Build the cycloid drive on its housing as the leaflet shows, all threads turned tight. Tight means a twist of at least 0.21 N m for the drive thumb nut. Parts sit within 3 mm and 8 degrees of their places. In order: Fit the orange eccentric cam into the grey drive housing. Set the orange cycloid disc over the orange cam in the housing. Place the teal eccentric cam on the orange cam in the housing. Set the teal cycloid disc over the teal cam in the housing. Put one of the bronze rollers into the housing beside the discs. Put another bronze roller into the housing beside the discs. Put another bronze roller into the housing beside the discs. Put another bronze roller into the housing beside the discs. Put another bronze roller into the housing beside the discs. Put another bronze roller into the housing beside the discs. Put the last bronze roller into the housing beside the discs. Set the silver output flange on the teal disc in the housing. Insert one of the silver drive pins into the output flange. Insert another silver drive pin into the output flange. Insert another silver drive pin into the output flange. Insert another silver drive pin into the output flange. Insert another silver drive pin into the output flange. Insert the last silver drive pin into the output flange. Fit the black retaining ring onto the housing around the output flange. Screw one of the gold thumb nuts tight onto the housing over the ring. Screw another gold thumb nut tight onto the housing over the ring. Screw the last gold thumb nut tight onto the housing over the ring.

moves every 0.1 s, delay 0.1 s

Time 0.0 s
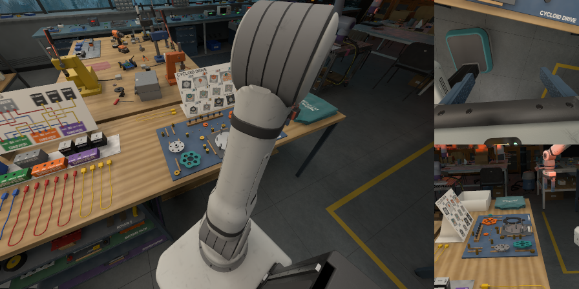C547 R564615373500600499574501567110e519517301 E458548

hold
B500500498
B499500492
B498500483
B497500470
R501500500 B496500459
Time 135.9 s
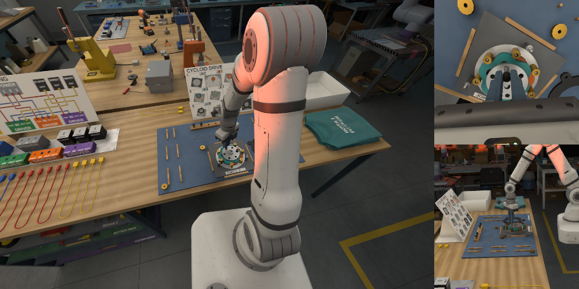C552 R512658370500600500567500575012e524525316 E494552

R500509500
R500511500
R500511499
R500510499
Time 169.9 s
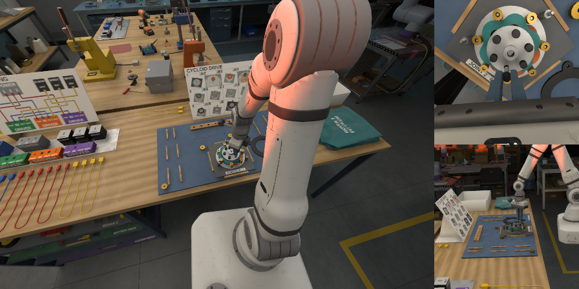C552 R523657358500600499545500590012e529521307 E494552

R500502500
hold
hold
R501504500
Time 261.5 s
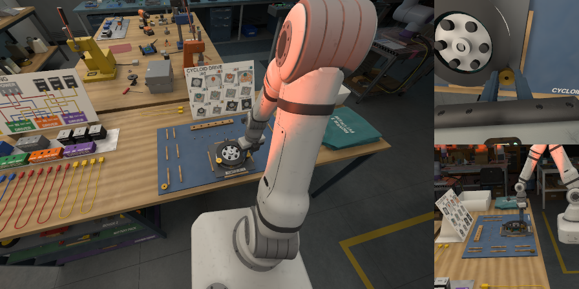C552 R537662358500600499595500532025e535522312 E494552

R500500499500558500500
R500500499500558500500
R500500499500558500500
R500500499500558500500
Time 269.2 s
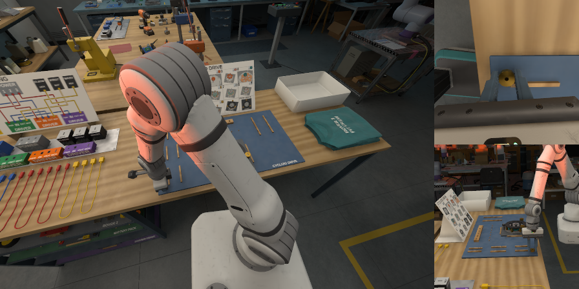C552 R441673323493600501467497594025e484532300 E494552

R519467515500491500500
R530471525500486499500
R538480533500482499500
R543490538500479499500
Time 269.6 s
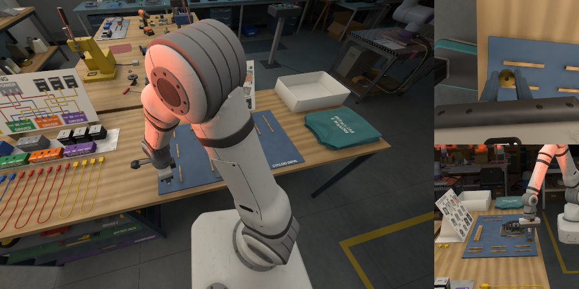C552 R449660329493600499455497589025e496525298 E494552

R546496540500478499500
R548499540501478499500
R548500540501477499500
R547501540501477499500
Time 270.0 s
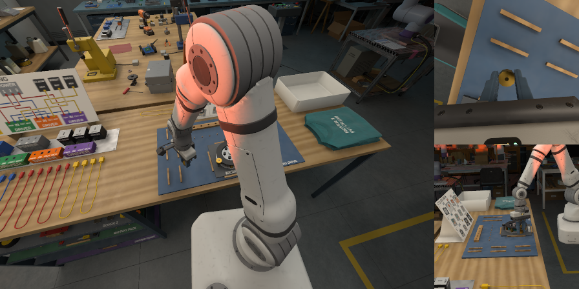C552 R468657346494600497429498571025e506523304 E494552

R547501541501478499500
R548501540501478498500
R547500540501477498500
R547501540501477499500
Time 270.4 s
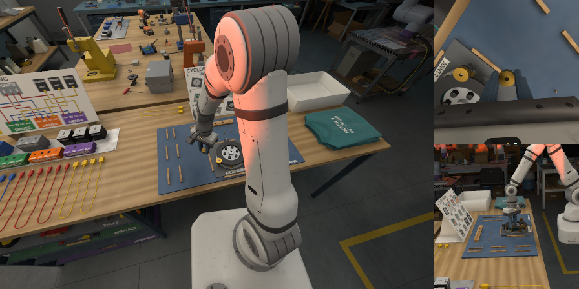C552 R487657363496600495410498544025e514525313 E494552

R545501539501478499500
R542501536501480499500
R533501528501485499500
R522503519501490499500
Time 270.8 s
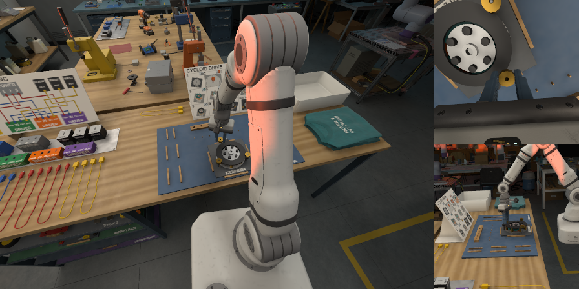C552 R506657379498600495401499513025e522529321 E494552

R511504509501494499500
R503503503
R500501501500500500500
hold
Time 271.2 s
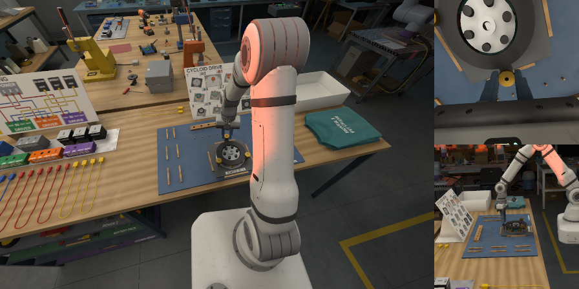C552 R512659384499600496400499503025e524530325 E494552

R500500500
hold
hold
R499501499
R499503499
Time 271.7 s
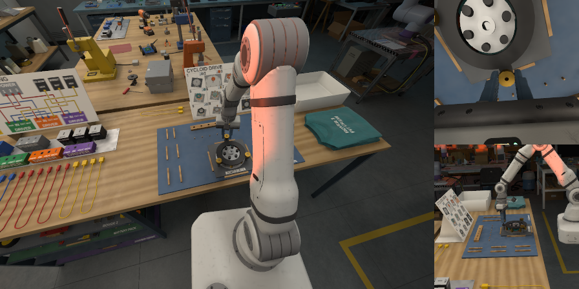C552 R512659384499600495400499503025e524531325 E494552

R500504499
R500504500
R500503500
R500502500
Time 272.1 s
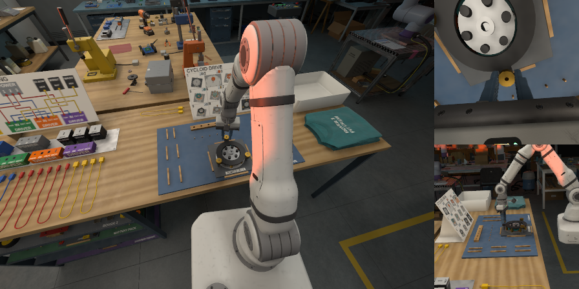C552 R512661384499600495400499503025e524531326 E494552

hold
hold
hold
R500501500500516500500
R499502500500534500500
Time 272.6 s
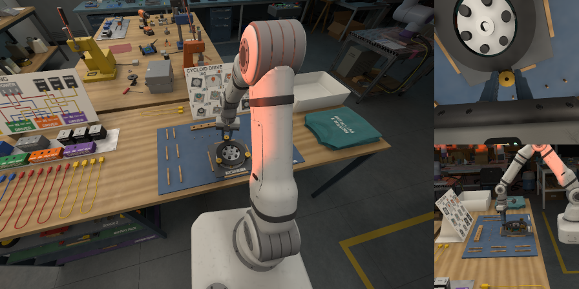C552 R512661384499600495400499503025e524531326 E494552

R500503500500547500500
R500502500500554500500
R500502500500558500500
R500502500500559500500
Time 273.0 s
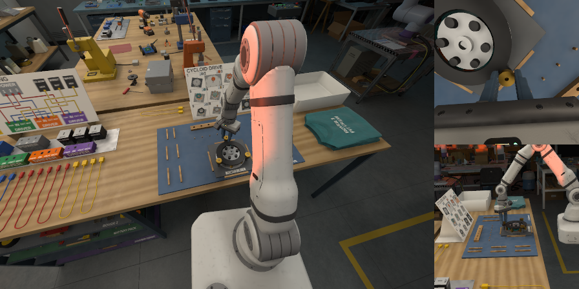C552 R512662384497600497421499562025e524531327 E494552

R500502500500559500500
R501502500500559500500
R501502500500559500500
R501502499500559500500
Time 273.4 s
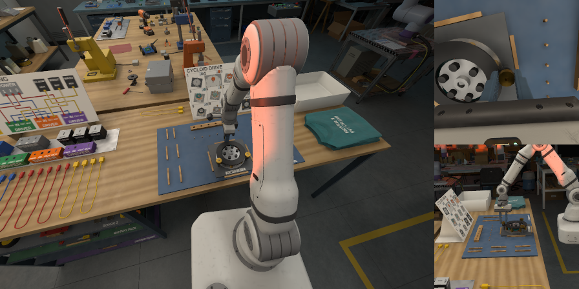C552 R512662384496600501497499600025e524531326 E494552

R501502499500559500500
R501502499500559500500
R501502499500559500500
R501502498500559500500
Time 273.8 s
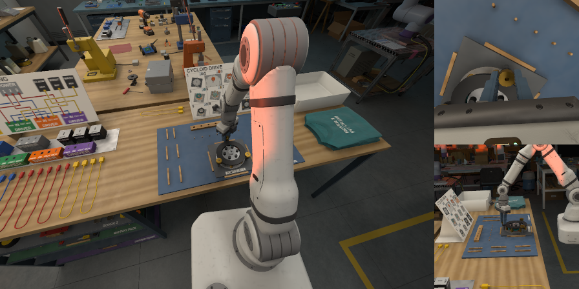C552 R512662385499600503575499567025e524530325 E494552

R501502498500559500500
R501502498500559500500
R501502498500559500500
R501501497500559500500
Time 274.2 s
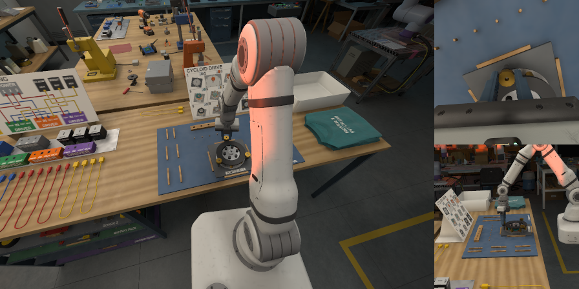C552 R512662385502600503599498486025e523531325 E494552

R500501497500559500500
R500501497500559500500
R500501497500559500500
R499501497500559500500
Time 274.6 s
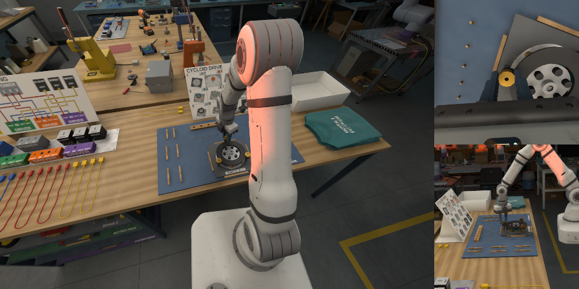C552 R512662385505600501553498415025e522531326 E494552

R499501498500559500500
R499501498500559500500
R499501498500559501500
R499501498500558501500
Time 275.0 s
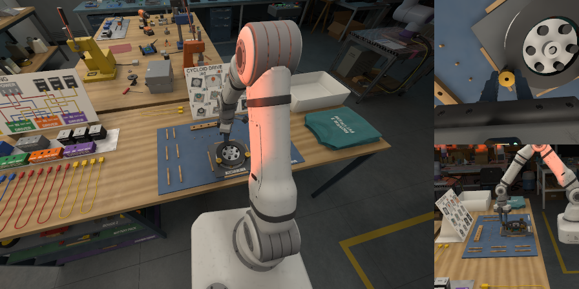C552 R513662384504600497469498405025e522532327 E494552

R499501499500551500500
R499501499500541500500
R499501499500524500500
R499501499500509500500
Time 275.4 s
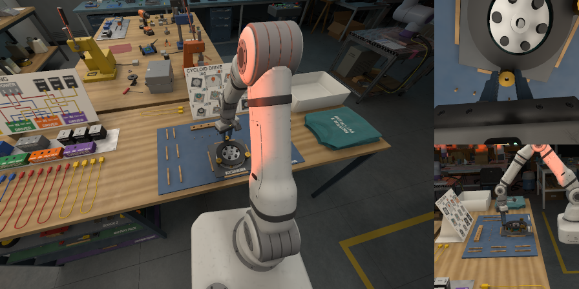C552 R512662384501600495413499451025e523532327 E494552

hold
hold
R499501499500500500510
hold
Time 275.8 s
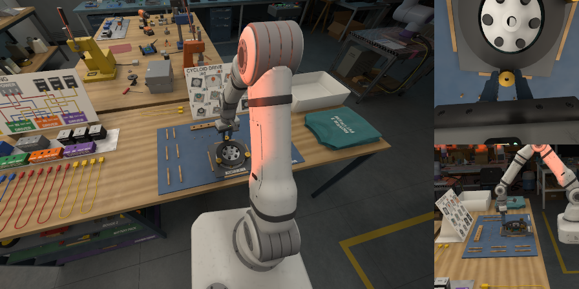C552 R512662384501600495409499459025e523532327 E494552

hold
R500500500500499500500
R501500500500497500500
R501500500500484500500
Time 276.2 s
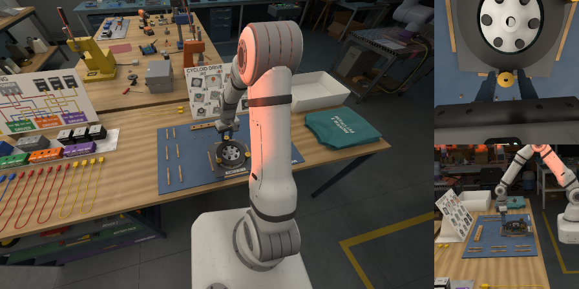C552 R512662384501600495409499458035e523532327 E494552

R500500500500469500500
R500500501500456500500
R501500501500448500500
R501499500500445500500
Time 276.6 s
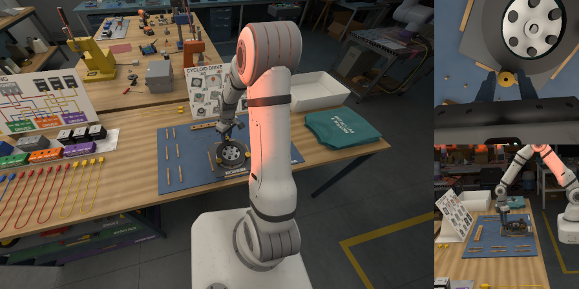C552 R512662384503600496441498419035e522532327 E494552

R500499500500445500500
R500500501500445500500
R500500501500444500500
R500500501500444500500
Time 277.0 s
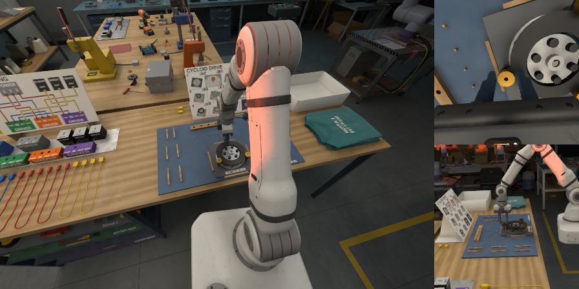C552 R513662384505600499518498402035e522532327 E494552

R500500500500445500500
R500500500500445500500
R500500500500444500500
R499500501500444500500
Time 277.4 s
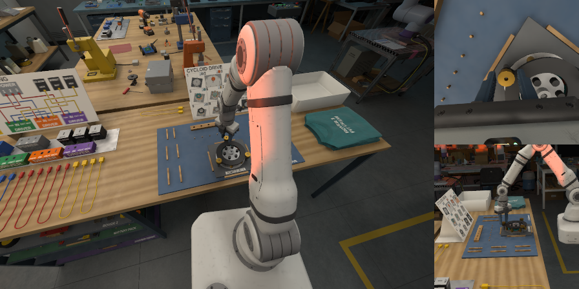C552 R512662384504600502584498447035e522531325 E494552

R499500500500445500500
R500499500500445500500
R500499500500444500500
R499500500500444500500
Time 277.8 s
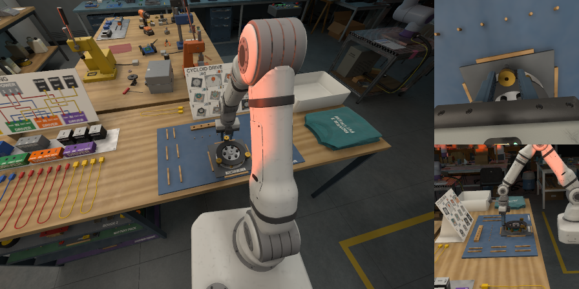C552 R512662385500600504597499525035e523531325 E494552

R499500500500444500500
R500500499500444500500
R500500499500444500500
R500500499501444500500
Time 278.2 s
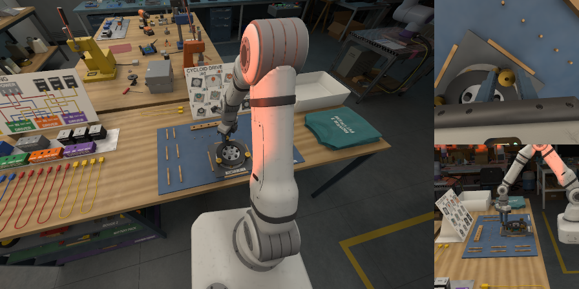C552 R512662384497600502547500588035e524531325 E494552

R500500499501445500500
R500500499500445500500
R500500500500444499500
R500500500500444500500
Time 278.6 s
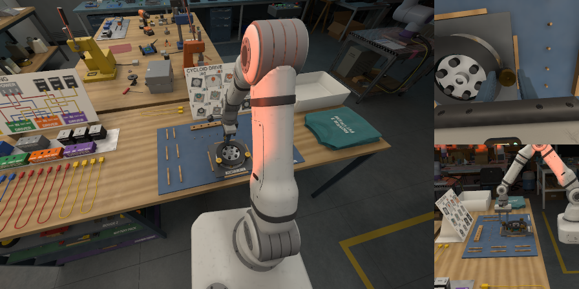C552 R512662384496600499467499595035e524531326 E494552

R500499499500445500500
R501499499500452500500
R500500499500461500500
R500500500500477500500
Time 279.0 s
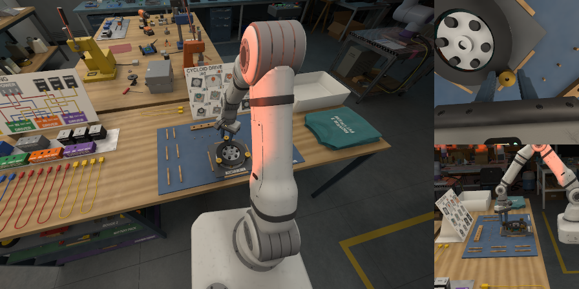C552 R512662384497600496412500547035e524532327 E494552

hold
hold
hold
R500500500500500500465
hold
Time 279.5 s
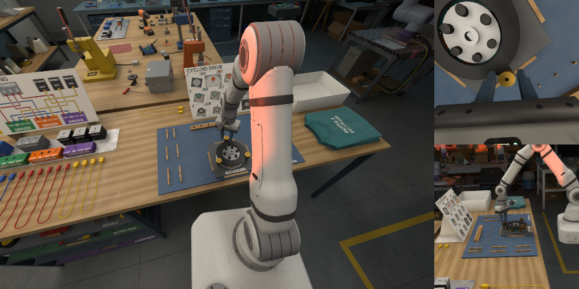C552 R512662384498600496406500535035e524532327 E494552

hold
hold
hold
hold
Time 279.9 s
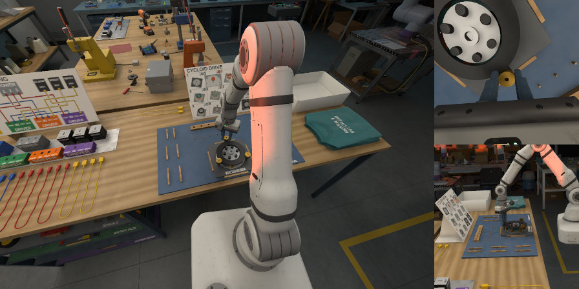C552 R512662384498600496406500535025e524532327 E494552

R500500500500508500500
R500500500500523500500
R500500500500538500500
R500500500500549500500
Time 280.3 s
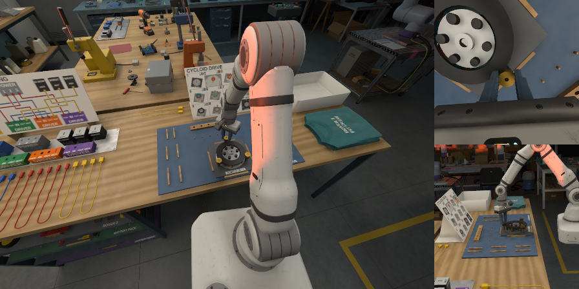C552 R512662384497600496416500555025e524532327 E494552

R500500500500554500500
R500499500500555500500
R500499500500555500500
R500499500500556500500
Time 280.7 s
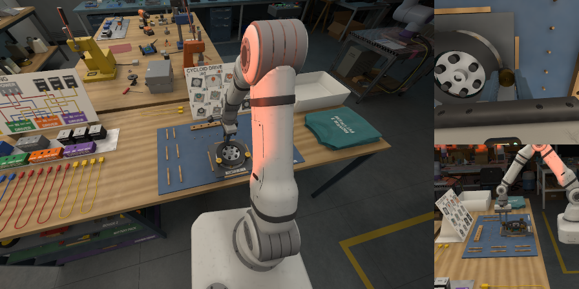C552 R512662384496600500480500598025e524531326 E494552

R501499500500556500500
R501499500500556500500
R501499500500556500500
R501499500500555500500
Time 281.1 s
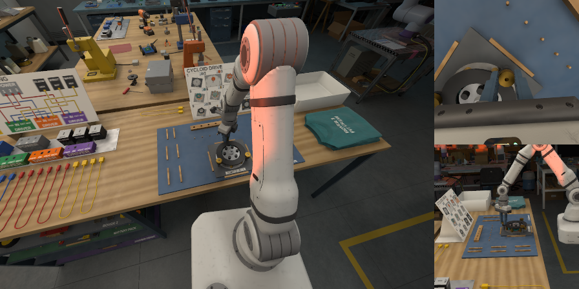C552 R512662385498600503558499581025e524531325 E494552

R501499499500555500500
R501499499500556500500
R501499499500556500500
R501499499500556500500
